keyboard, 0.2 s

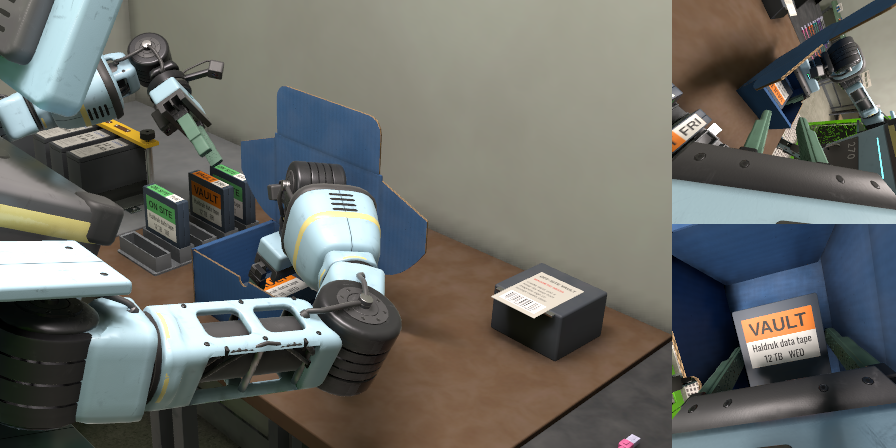R -66 695 1214, -23 94 25, 73 -1 69, 110. L -192 539 1390, 52 52 -68, -27 -65 -71, 36. Base. Camera 733, 1 43 90, 100 -2 0

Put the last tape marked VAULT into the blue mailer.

R> r13 L> a4 f3 w17 i7 e4
